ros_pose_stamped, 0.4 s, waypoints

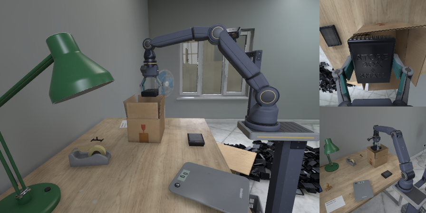R 604 -79 1130, -1 0 -100, 99 -11 -1, 75. Camera 475 722 1261, 11 -96 -24, -99 -10 -3
pose: {position: {x: 0.6043, y: -0.0793, z: 1.1296}, orientation: {x: -0.746, y: -0.666, z: 0.002, w: 0.003}}
gripper: {position: 0.0748}

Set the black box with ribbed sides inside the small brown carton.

pose: {position: {x: 0.6444, y: -0.1077, z: 1.1247}, orientation: {x: -0.721, y: -0.693, z: 0.000, w: -0.001}}
gripper: {position: 0.0652}
